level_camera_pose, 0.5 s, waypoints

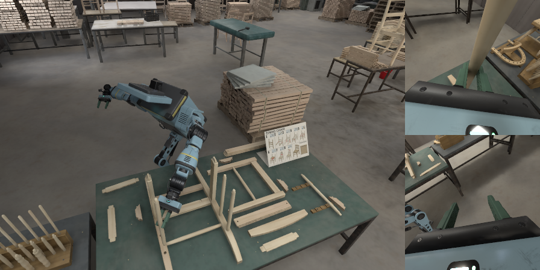R -942 1098 1852, -12 49 -86, -99 0 13, 68. L -184 976 580, -35 48 -80, -91 1 41, 20. Base. Camera 1917, 1 61 79, 100 -1 0
R264774713488549414401500513068 L454744395465548420409501541020 B500500500

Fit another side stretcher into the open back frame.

L454762394465548420409500541000
